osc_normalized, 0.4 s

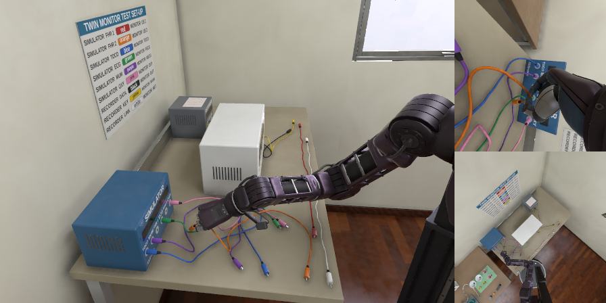R 344 -533 74, -7 -70 -71, 99 -10 0, 0, tips 15 32 90, 16 44 91, 6 37 53, -8 34 49, -18 34 43. Base. Camera 691 15 666, -54 -68 -49, -77 64 -4

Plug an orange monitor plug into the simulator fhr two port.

[-0.085, 0.199, -0.117, -0.001, 0.000, -0.004, 1.00, 0.000, 0.000, 0.000, 0.000, 0.000, 0.000, 0.000, 0.000, 0.000, 0.000, 0.000, 0.000, 0.000, 0.000, 0.000, 0.000, 0.000, 0.000]
